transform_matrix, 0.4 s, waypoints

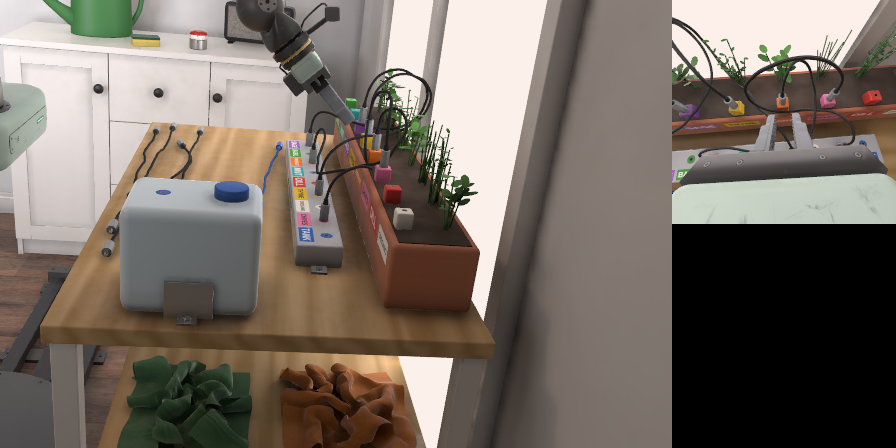R 691 -60 177, 69 -5 -72, -2 -100 6, 23. Base. Camera 540 -1276 470, 12 92 -37, 99 -9 10
matrix: 0.725 -0.017 0.688 0.691 0.028 -0.998 -0.054 -0.060 0.688 0.058 -0.724 0.177; gripper: 0.023
base: 0.000 0.000 0.000

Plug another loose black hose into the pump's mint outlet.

matrix: 0.818 0.288 0.497 0.607 0.382 -0.919 -0.097 -0.067 0.429 0.270 -0.862 0.191
